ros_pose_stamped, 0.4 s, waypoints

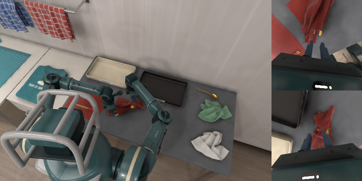R 530 -28 71, 1 -1 -100, -83 -56 0, 36. L 392 73 71, 1 0 -100, -73 -68 0, 24. Base. Camera -62 -287 1122, 52 21 -83, 34 -94 -3
right_pose: {position: {x: 0.5305, y: -0.0283, z: 0.0708}, orientation: {x: 0.883, y: -0.469, z: 0.006, w: 0.004}}
right_gripper: {position: 0.0358}
left_pose: {position: {x: 0.3918, y: 0.0727, z: 0.0711}, orientation: {x: -0.918, y: 0.397, z: -0.003, w: 0.001}}
left_gripper: {position: 0.0240}
base: {forward: 0.0000, left: 0.0000, turn_left: 0.000}

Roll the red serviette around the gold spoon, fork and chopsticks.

right_pose: {position: {x: 0.5001, y: -0.0719, z: 0.0774}, orientation: {x: 0.883, y: -0.469, z: 0.004, w: 0.004}}
right_gripper: {position: 0.0602}
left_pose: {position: {x: 0.3918, y: 0.0724, z: 0.0713}, orientation: {x: -0.918, y: 0.397, z: -0.003, w: 0.001}}
base: {forward: 0.0001, left: -0.0001, turn_left: 0.000}
